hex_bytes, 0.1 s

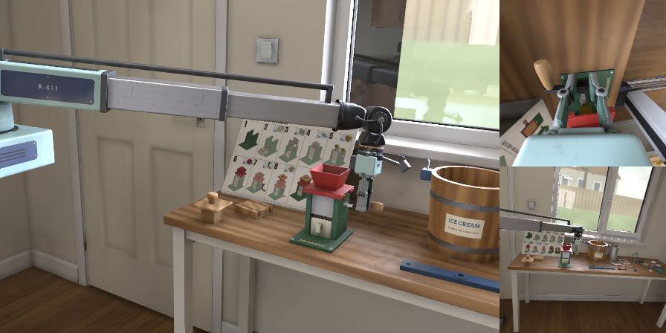R 315 431 1221, -7 99 -12, -50 -14 -85, 21. Base. Camera 540, 1 26 96, 100 -3 0

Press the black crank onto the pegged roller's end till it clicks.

7EA7FC7FF800800800E2B800800800
